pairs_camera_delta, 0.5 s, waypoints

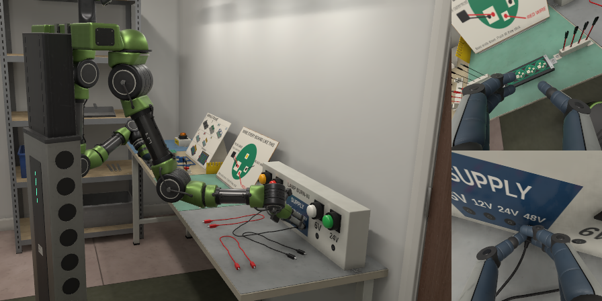R 266 270 1681, 67 53 52, 61 1 -79, 0, tips 0 -8 144, 12 -2 142, -12 13 146. L -283 76 2149, 72 61 33, -6 53 -85, 35, tips 0 27 146, 12 -26 146, -12 -26 146. Base. Camera 692, 3 -97 -22

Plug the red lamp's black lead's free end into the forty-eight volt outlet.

R: position x=-8 y=-2 z=-2 rotation rx=+0.1 ry=+0.0 rz=-0.3 grip=+4 thumb thumb_x=+0 thumb_y=-6 thumb_z=+0 index index_x=+0 index_y=+8 index_z=+0 middle middle_x=+0 middle_y=+6 middle_z=+0 | L: position x=+1 y=+0 z=+1 grip=-1 thumb thumb_x=+0 thumb_y=+0 thumb_z=+0 index index_x=+0 index_y=+0 index_z=+0 middle middle_x=+0 middle_y=+0 middle_z=+0 | base forward=+0 left=+0 turn_left=+0.0
